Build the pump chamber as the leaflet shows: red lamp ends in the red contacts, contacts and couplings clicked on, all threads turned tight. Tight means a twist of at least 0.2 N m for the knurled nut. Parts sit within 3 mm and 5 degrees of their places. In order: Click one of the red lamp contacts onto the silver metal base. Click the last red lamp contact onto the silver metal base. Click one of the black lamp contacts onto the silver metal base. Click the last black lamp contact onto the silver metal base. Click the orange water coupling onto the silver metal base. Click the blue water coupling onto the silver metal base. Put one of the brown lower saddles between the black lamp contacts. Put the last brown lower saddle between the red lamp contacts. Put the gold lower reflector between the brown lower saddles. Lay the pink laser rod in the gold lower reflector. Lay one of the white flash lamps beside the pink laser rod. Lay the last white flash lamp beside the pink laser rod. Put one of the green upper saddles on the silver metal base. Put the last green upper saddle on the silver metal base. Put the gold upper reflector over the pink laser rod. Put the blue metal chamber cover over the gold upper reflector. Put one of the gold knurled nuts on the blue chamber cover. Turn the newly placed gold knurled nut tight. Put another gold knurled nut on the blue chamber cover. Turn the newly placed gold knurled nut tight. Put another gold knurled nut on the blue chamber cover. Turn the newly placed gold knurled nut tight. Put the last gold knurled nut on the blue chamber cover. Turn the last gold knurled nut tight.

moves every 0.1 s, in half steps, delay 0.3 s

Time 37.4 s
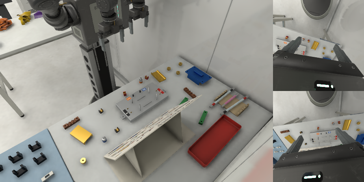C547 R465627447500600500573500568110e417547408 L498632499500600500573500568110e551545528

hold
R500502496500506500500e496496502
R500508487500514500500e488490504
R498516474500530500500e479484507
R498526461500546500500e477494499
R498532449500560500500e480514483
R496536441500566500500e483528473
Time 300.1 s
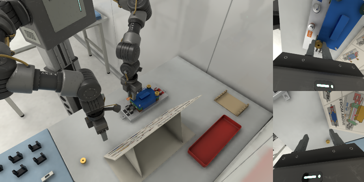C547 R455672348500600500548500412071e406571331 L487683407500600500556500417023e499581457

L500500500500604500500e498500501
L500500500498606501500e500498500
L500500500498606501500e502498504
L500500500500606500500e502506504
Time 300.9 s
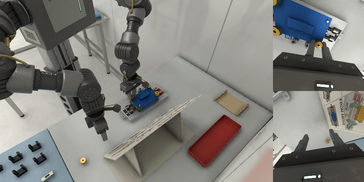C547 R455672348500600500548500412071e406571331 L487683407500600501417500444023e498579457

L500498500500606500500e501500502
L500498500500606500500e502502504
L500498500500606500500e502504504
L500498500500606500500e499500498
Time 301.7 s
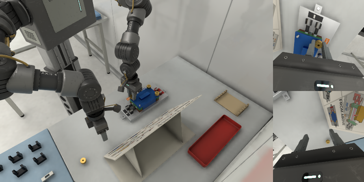C547 R455672348500600500548500412071e406571331 L488683407500600500444500583023e498579457

L498498501500598500500
L498498501500562500500
L500498500500522500500
hold
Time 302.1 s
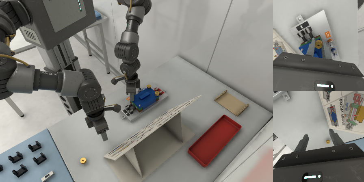C547 R455672348500600500548500412071e406571331 L487683407500600500519500598023e496573454

hold
L500498500500504500512
L500498500500498500500
L500500500500454500500
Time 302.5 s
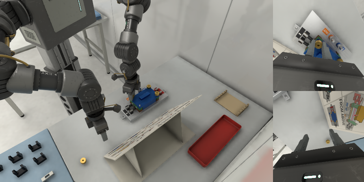C547 R455672348500600500548500412071e406571331 L487683407500600500537500593023e496573454

L500500500502408499500
L498500501502388499500
L501500502500388500500
L501500502500388500500
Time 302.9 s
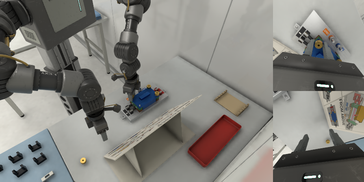C547 R455672348500600500548500412071e406571331 L487683407500600500516500599035e497575455

L500500500500388500500
L498500501500388500500
L498500501500388500500
L500500500500388500500
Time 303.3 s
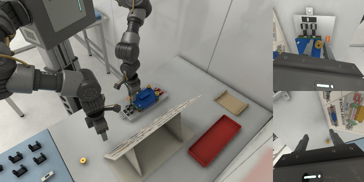C547 R455672348500600500548500412071e406571331 L488683407500600500437500577035e499582458

L500502500500388500500
L500500500502388499500
L500500500502388499500e498514501
L500500500500388500500
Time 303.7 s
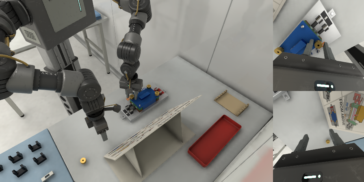C547 R455672348500600500548500412071e406571331 L487683407499600500400499505035e501589461

L500500500500388500500e501502502
L501500502500388500500e500494500
L500500500500388500500e499496498
L499500503502388499500e498498496
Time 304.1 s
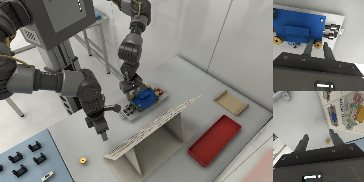C547 R455672348500600500548500412071e406571331 L487683407499600500429500430035e501592461

L498500501502388499500e498502501
L500498500500388500500e500502500
L500500500500388500500e500498500
L500500500500388500500e500500500
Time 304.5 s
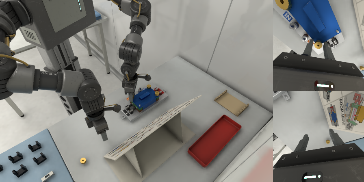C547 R455672348500600500548500412071e406571331 L487683407500600500504500400035e500591461

L500500500500394500500e500500500
L501500502500420500500
L500498500500450500465
L500500500500476500500
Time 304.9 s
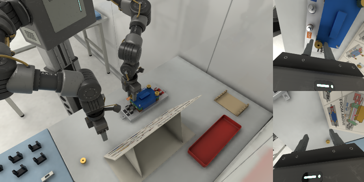C547 R455672348500600500548500412071e406571331 L487683407500600500576500435035e500591461

hold
hold
hold
hold
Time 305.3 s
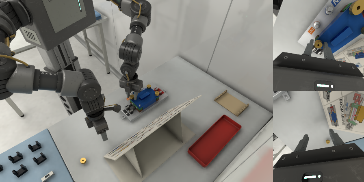C547 R455672348500600500548500412071e406571331 L487683407500600500593500464023e500592461

L500500500500508500500
L500500500500544500500
L500500500500584500500e499474494
L500500500500604500500
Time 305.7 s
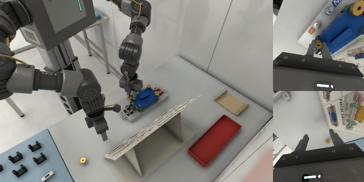C547 R455672348500600500548500412071e406571331 L487683407500600500592500461022e500592461

L500500500500608500500
L500500500500608500500
L500500500500608500500
L500500500500606500500e493466490
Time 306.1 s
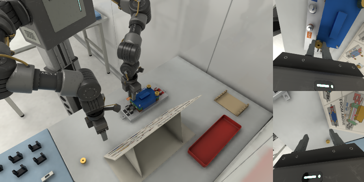C547 R455672348500600500548500412071e406571331 L487683407500600500546500411022e500587460

L500500500500608500500
L500500500500608500500
L500500500500608500500e495486496
L500500500500608500500e499498498
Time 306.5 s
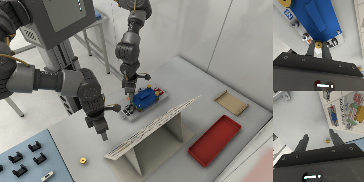C547 R455672348500600500548500412071e406571331 L487683407500600500468500405022e499580457

L500500500500608500500e500502500
L500500500500608500500e499500498
L500500500500608500500e499500498
L500500500500608500500e500502500
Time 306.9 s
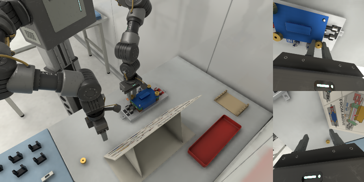C547 R455672348500600500548500412071e406571331 L487683407500600500410500457022e498579457

L500500500500602500500e501502502
L500498500500566500500
hold
L500500500500508500500
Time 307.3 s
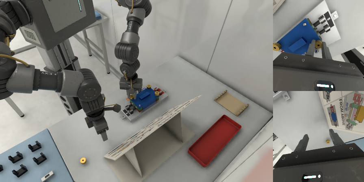C547 R455672348500600500548500412071e406571331 L488683407500600500405500531023e498579457

hold
hold
L500500500500536500500e501504502
L500500500500562500500
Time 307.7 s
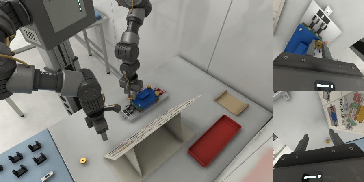C547 R455672348500600500548500412071e406571331 L487683407500600500409500541023e498579456

L500500500498548501500
L500500500500520500500
hold
hold
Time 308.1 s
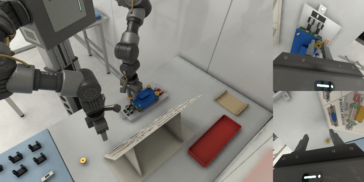C547 R455672348500600500548500412071e406571331 L487683407500600500424500565024e498578456

L500498500500534500500e505510504
L500498500500562500500
L500500500500548500500
L500500500
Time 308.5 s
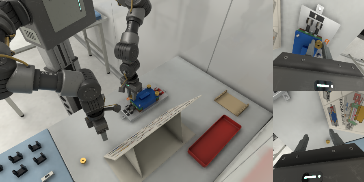C547 R455672348500600500548500412071e406571331 L487683407500600500431500573024e498579456

hold
hold
L500500500501532502500e503506505
L500500500501560502500
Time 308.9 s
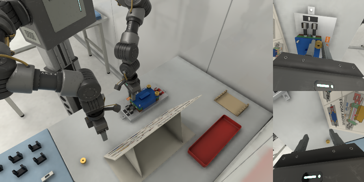C547 R455672348500600500548500412071e406571331 L487683407500600500448500586023e498578456

L501500502500548500500
hold
hold
hold
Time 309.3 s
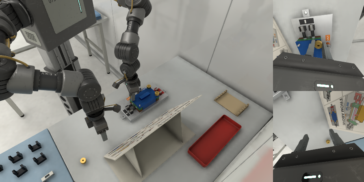C547 R455672348500600500548500412071e406572331 L487683407500600500473499596024e498578456

L498500501500536500500
L498500501500562500500
L500500500500548500500
hold
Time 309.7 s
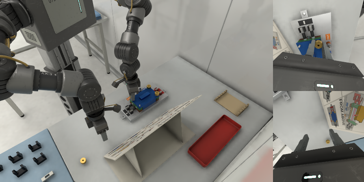C547 R455672348500600500548500412071e406572331 L487683407500600500484500599024e497577456

hold
hold
hold
L500498500500532500500
